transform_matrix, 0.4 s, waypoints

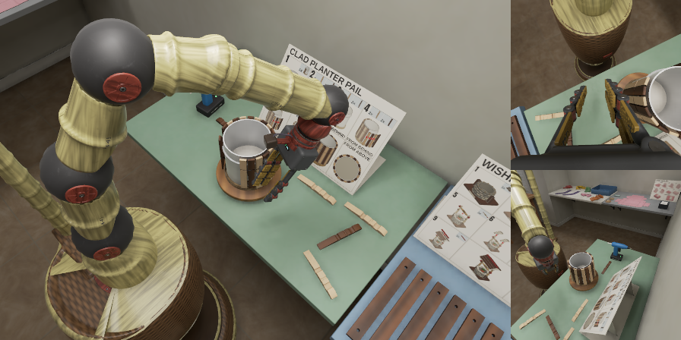R 382 -167 213, -41 19 -89, 42 91 0, 40. Base. Camera 23 -472 1001, 40 38 -83, 69 -72 0
matrix: -0.807 0.420 -0.414 0.382 0.373 0.907 0.194 -0.167 0.457 0.002 -0.889 0.213; gripper: 0.040
base: 0.000 0.000 0.000

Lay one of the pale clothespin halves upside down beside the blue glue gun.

matrix: -0.542 0.829 -0.141 0.468 0.805 0.560 0.198 -0.217 0.243 -0.006 -0.970 0.162
